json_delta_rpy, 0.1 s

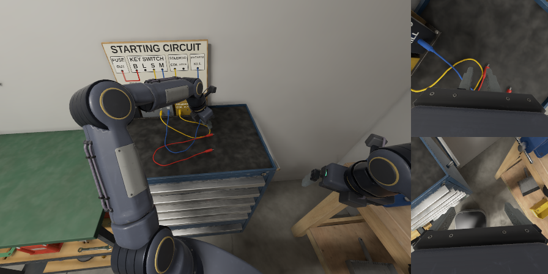R 375 -176 148, 34 0 -94, 0 -100 0, 110. L 572 276 62, 30 -15 -94, -45 -89 0, 28. Base. Head 25 45. Camera 45 35 559, 64 30 -71, 43 -90 0

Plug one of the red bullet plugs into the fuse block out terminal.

{"left": {"position": {"x": 2.3, "y": -7.4, "z": -7.5}, "rotation": {"roll": 0.0, "pitch": 0.0, "yaw": -3.9}, "grip": 0.14}}
